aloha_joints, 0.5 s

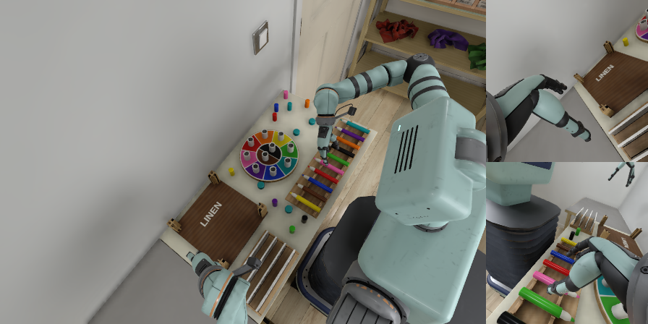R joints 50 78 -47 121 -81 84 118, 324 -201 848, -49 0 -87, 0 100 0, 44, tips 13 0 105, 13 77 105, 5 36 63. L joints -1 94 39 138 112 -96 80, 396 328 1006, 0 0 -100, -100 0 0, 81, tips 13 10 103, 18 -89 104, 3 -90 105. Torso joints 168. Base. Camera 223 294 1684, 37 -32 -87, -80 -59 -12
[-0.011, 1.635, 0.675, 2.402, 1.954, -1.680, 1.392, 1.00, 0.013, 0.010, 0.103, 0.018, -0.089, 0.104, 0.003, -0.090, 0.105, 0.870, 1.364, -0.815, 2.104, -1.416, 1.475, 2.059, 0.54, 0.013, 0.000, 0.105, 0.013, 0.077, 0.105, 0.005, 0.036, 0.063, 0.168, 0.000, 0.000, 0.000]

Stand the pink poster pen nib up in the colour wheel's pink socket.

[-0.012, 1.635, 0.673, 2.403, 1.952, -1.679, 1.392, 1.00, 0.013, 0.010, 0.103, 0.018, -0.089, 0.104, 0.003, -0.090, 0.105, 0.813, 1.295, -0.887, 2.038, -1.489, 1.414, 2.010, 0.32, 0.013, 0.010, 0.105, 0.013, 0.065, 0.105, 0.005, 0.037, 0.063, 0.168, 0.000, 0.000, 0.000]
